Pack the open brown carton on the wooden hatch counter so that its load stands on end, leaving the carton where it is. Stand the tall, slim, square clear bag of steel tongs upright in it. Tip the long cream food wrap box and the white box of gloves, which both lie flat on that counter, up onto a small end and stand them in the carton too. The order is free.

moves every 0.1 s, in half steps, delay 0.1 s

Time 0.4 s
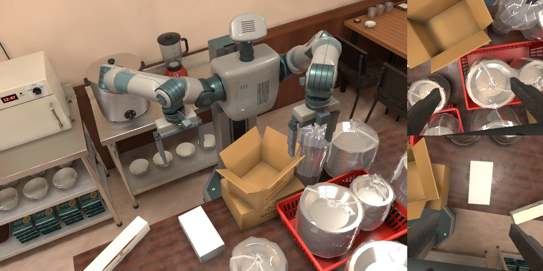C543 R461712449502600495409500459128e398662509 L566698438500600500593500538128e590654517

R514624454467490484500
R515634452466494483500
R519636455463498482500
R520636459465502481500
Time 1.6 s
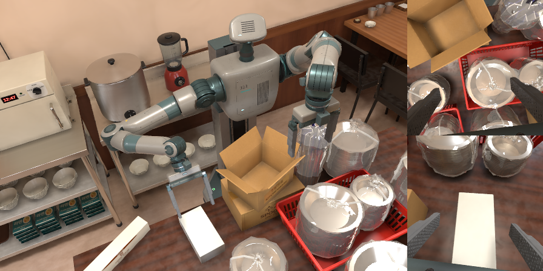C543 R463779439523580445408501462128e378746520 L566698438500600500593500538128e590654517

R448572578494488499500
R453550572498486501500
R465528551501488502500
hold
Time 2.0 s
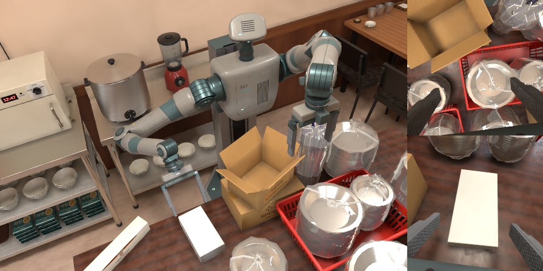C543 R455789450528578445411500455128e379766543 L565698439500600500593500538128e590654517

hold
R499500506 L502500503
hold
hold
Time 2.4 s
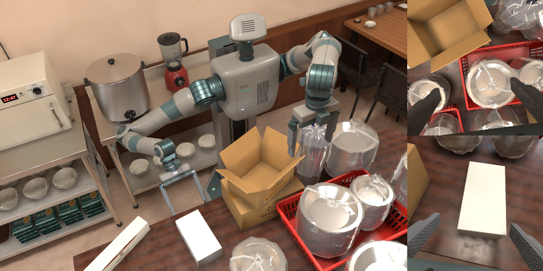C543 R454790451529579446411500454128e380766545 L566698438500600500593500538128e590654517

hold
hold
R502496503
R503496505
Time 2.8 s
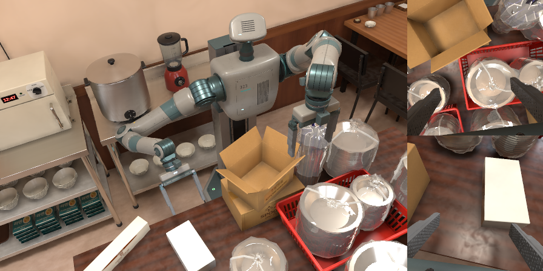C543 R454790452529579446411500454128e380766545 L566698438500600500593500538128e590654517

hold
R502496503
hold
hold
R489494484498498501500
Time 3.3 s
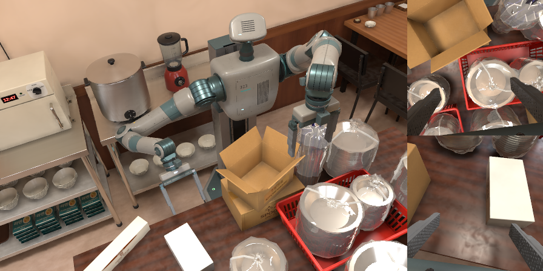C543 R455789452529579446411500454128e380766545 L566698438500600500593500538128e590653517

R475492464498496501500
R459490441498494501500
R448490426500494500500
R445494419500494500500
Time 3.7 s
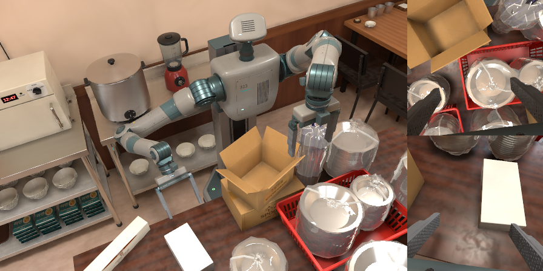C543 R449789444530579446413500451128e379764542 L566698438500600500593500538128e590654517

R447502418500494500500e481444467
R462528429498494501500e477426470
R481556442e477428474
R498578460
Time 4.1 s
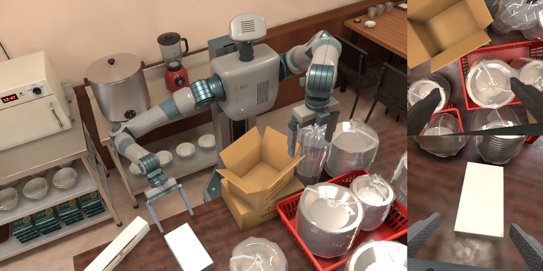C543 R442792431532579448415500448128e376754537 L566698438500600500593500538128e590654517

R508586470
R512580479
R513570484
R512554489e503488476
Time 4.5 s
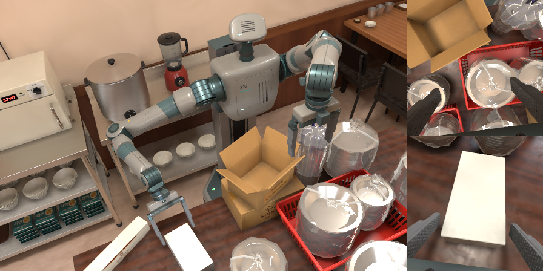C543 R443804426532579447415500448128e375751534 L566698438500600500593500538128e590654517

R510538493e499480478
R506522498e498482484
Re499486488
hold
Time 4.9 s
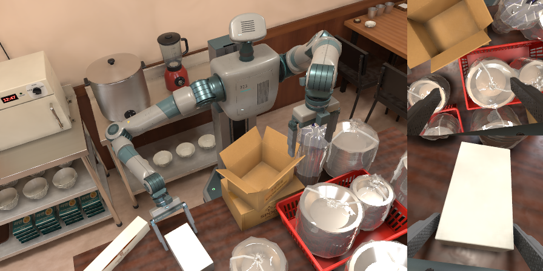C543 R444811425532579447415500448128e375749531 L566698438500600500593500538128e590654517

hold
hold
R501498502500500500460
R501498502500500500460
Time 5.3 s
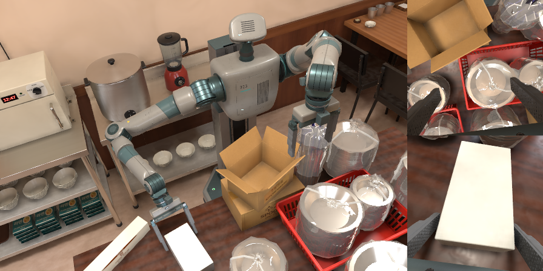C543 R444811425532579447415500448110e375749531 L566698438500600500593500538128e590654517

R501496502500500500460
R501496502500500500490
R501496502500500500490
R501496502500500500490
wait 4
L501496504
R501488504e500490497 L501490504e494498495
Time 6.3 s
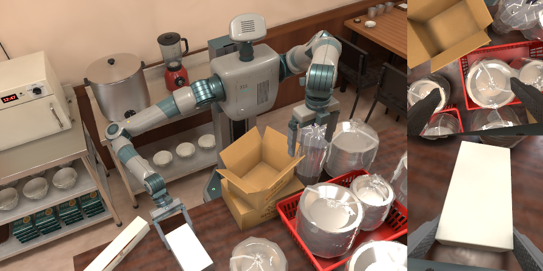C543 R444811425532579447415500448108e375749530 L566698438500600500593500538128e590654517

R501476504e500478497 L501478504e494486495
R502460503e500464497 L502464506e494472495
R502448503e500454497 L503450505e491462494
R501434502e500446500 L502438506e488456494
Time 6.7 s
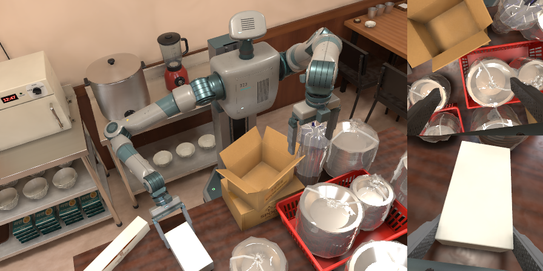C543 R444807425532579448415500448108e375744530 L566693438500600500593500538128e590649517

R500428503e500442500 L501432504e486454490
R500428503e500440500 L501432504e487452492
R500434503e500442500 L501438504e490452492
R502438503e499442498 L502440506e493450493
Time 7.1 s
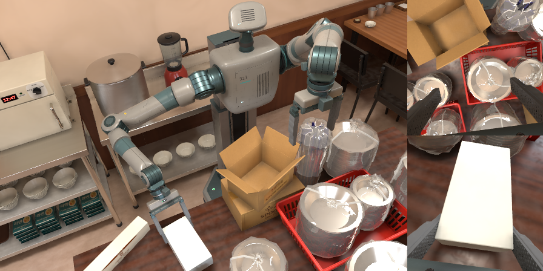C543 R444796425532579448415500448108e375734530 L566682438500600500593500538128e589640517

R502440503e500442497 L502442506e494452495
R502438503e500444497 L503442505e493452493
R501438502e500444500 L503442505e493452493
R501438502e500444500 L501442504e493452493
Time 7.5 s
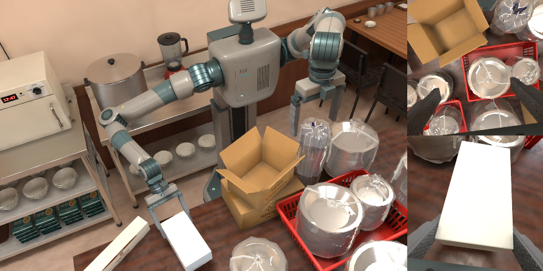C543 R444786425532579448415500448108e375725530 L566673438500600500593500538128e589630517

R500440503e499442498 L501442504e493450493
R501436504497500500500e499440498 L502440506e491450494
R501438504e499442498 L502442506e491452494
R502440503e500444497 L502444506e494452495
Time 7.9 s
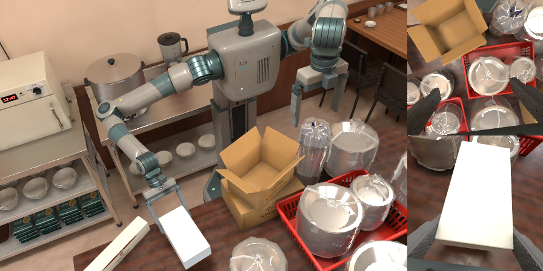C543 R444778425532579447415500448108e375718531 L566664438500600500593500538128e589623517

R501440502e500444497 L502444506e493452493
R501440502499500498500e502444496 L502444506e493452493
R501442502e500446497 L503444505e493454493
R501444504e500446497 L502446506e495454493
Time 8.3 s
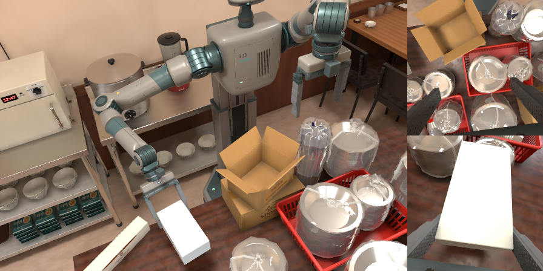C543 R444768425532579447415500448108e375706531 L566654438500600500593500538128e589612517

R501452504e502448496 L502454506e499452496
R501464504e502456496 L502466506e500460497
Re502474496 Le499478496
hold
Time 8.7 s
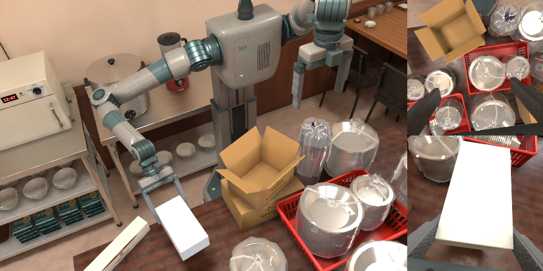C543 R444762425532579447415500448108e375699531 L566648438500600500593500538128e590604517

R501492502
hold
hold
hold
R508468504496500498500 L517518503504492502500
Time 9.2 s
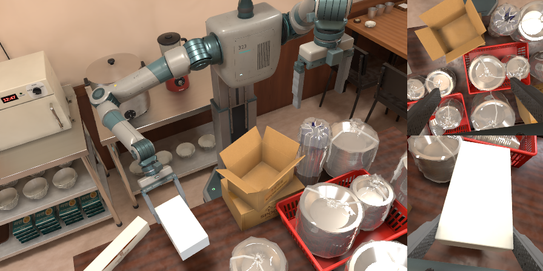C543 R444762425532579447415500448108e375699531 L566648438500600500593500538128e591603517

R518444502493502497500 L533540501508484504500e530544469
R557436497485508493500 L554572501516474508500e556562461
R594444490479514488500 L569588501518470512500e567566463
R604454488480514489500e516500450 L568586503518470512500
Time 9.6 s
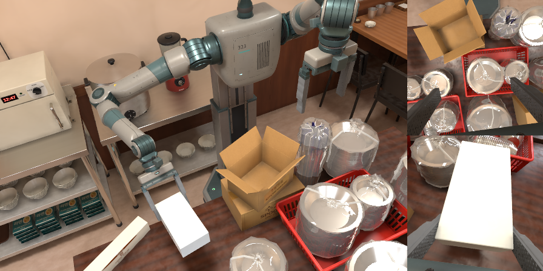C543 R449755424532576443413499451108e376700529 L571655438497600506589500546128e599610513

R592460492487510492500 L556570507514474510500
R573464495494506495500 L542556512510480508500
R560468499498506497500 L535550515509482506500
R553464499502506499500e522470431 L533546516507484507500
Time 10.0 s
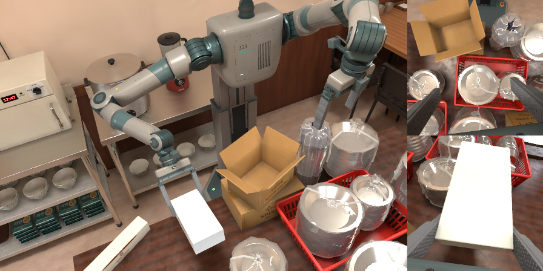C543 R464749422530571436410499457108e379698519 L580667438490599513581500559128e608616511

R545460498506506501500e523470432 L536544516507484507500
R539454497510504503500 L538542515507484507500
R535452497511504505500 L536540516507484507500
R536452499511504505500 L534540517507484507500e544534496
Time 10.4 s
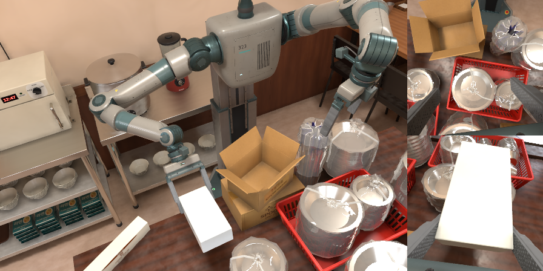C543 R470744421528573437408500460108e381694511 L585674439486598516576500565128e614618512

R534448500512502506500 L534542520507484507500e550536499
R534440500517502507500 L539548524507484507500
R534432503520502508500 L542552529507482510500
R535428505521500509500 L545554532508480511500
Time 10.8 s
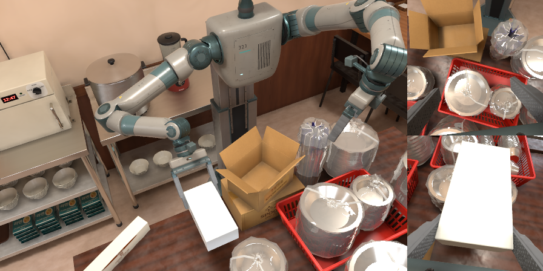C543 R476735420523580445408500462108e391702498 L591683442480596519569500573128e626623513

R535422507525500512500 L549562539509478513500
R535416512529500514500 L552570546509476513500
R535414515533500516500 L554572552509474513500e595556534
R533418519533498516500 L552572556509474513500e594556539
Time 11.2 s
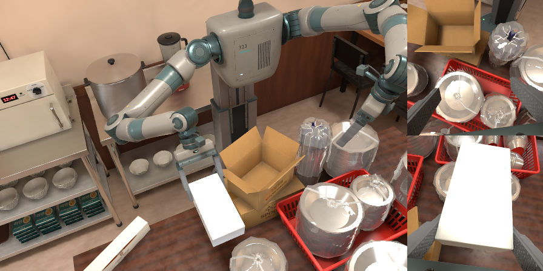C543 R481724421517589459407500462108e405702482 L599693448471593521559500581128e641629518

R532422521532496514500e592454411 L547568557508474514500e589552543
R530426525532496514500e563418429 L543568561508476514500e582546547
R527430528532496514500e543388443 L539568566509476516500e578546552
R525434532532496514500e531372454 L537568570507478517500e576546556
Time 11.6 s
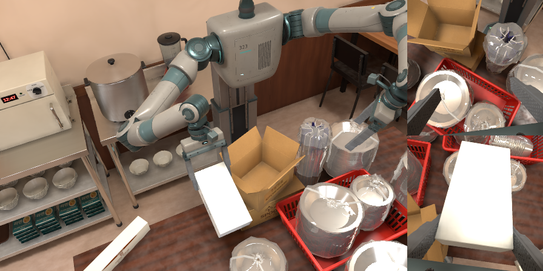C543 R486712424509597478408500460108e417691469 L607705456461590520546500589128e656637527

R525436536532494514500e534368461 L533570575507476517500
R529436541535494515500 L529574580507474517500
R533436547537492518500 L520580588507472520500
R535436554538492520500e554358476 L513586596506472523500
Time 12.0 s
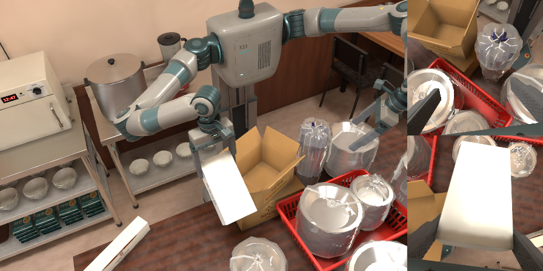C543 R490703429502600496409500458108e421675464 L612716466451585518535500594128e666642536

R535438561539490521500e562356484 L501592599506472525500e579588596
R536442568541490523500e568362489 L487592600506470525500e572598599
R536448572541488523500e577376492 L471590594505472528500e562598591
R537454574539488524500e586386493 L455586583504472527500
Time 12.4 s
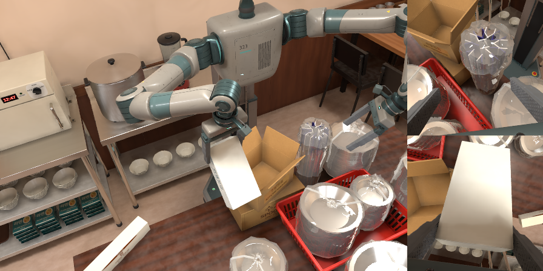C543 R496694438490598520412500452108e430653461 L613731481438578512520500598128e680654552

R537460577539486524500e593396496 L452574568503476525500
R536466580538486527500e599406499 L454556549501482519500
R537472584538484527500e606414501 L467534530500488514500
R539478587537484528500e613422504 L480518517
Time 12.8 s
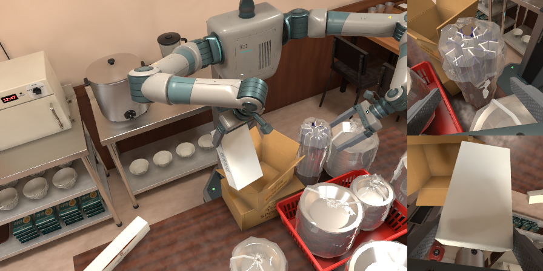C543 R504687452472586542417500445108e448631460 L605745494426567503505500600128e687668565

R540484592536482526500e617434506
R540488592534482527500e619446507
R536492582529484524500e609462506
R527496566521488519500e592474506
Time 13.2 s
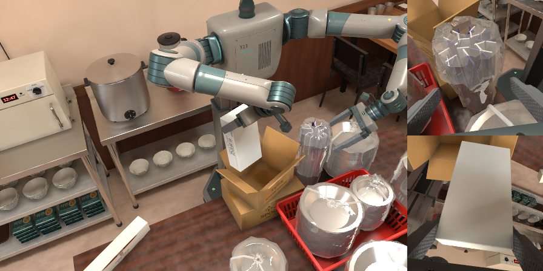C543 R511685466455570555423500436108e465621461 L604747495424565502503500600128e688669565

R517498545514492512500e564486504
R507498524
hold
hold
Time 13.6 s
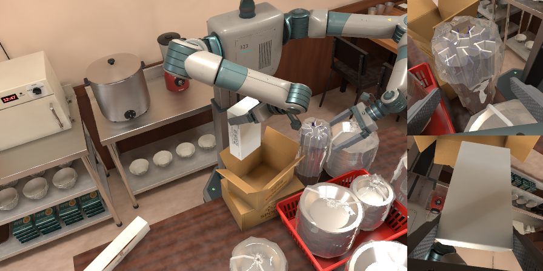C543 R514685473447562558426500433108e473619462 L604746495424565502503500600128e688669565

hold
hold
R497498502501500502500
hold
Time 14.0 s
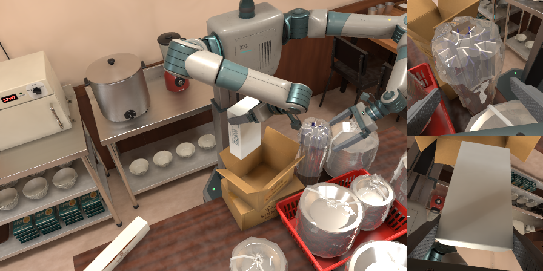C543 R514685473447562558426500433108e473619462 L604746495424565502503500600128e688669565

R497498502 L498496504
L495496503
hold
hold
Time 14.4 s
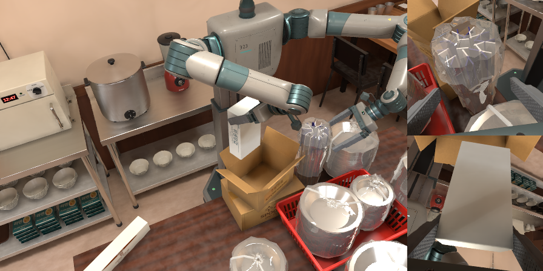C543 R514685473447561558426500433108e473619462 L604746495424565502503500600128e688669566

hold
R498502501
R496524501
R494550499499500498500e504530485
R493586500e504546478
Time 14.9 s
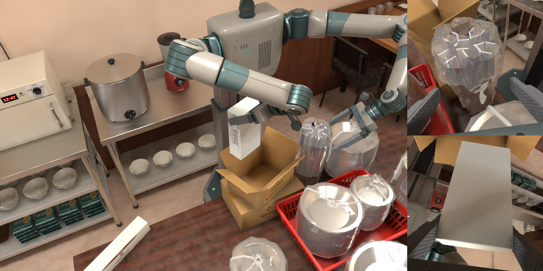C543 R514687473447561558426500433108e473621461 L604746495424565502503500600128e688669566

R493614500e509562471 L498498501
R491630501499500498500e513572469
R491636501e515576470
R490634502e514580471
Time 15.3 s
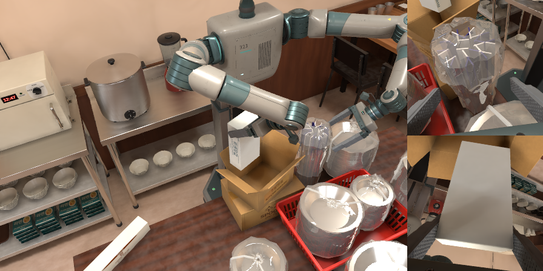C543 R513706473447562558426500433108e474631456 L604746495424565502503500600128e688669566

R485628503e512576475
R483616504e506580477
R487604502e498590477
R492588503
